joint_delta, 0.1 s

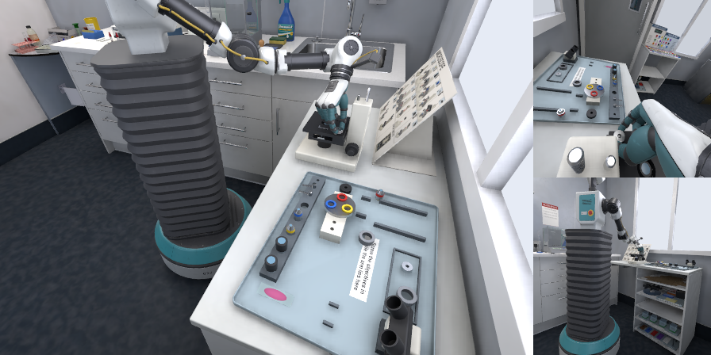R joints 47 5 41 -34 -108 146, 527 -404 957, 18 -29 -94, -85 -53 0, 7, tips 14 31 124, 15 61 125, 6 45 63, -10 42 57, -22 41 52. Torso joints 449. Base. Camera 207 -1083 1382, 11 76 -65, 99 -16 -3

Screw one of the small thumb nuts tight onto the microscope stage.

R517502473512493526493t503515496i503486495m500500500r500500500l500501499 B500500500
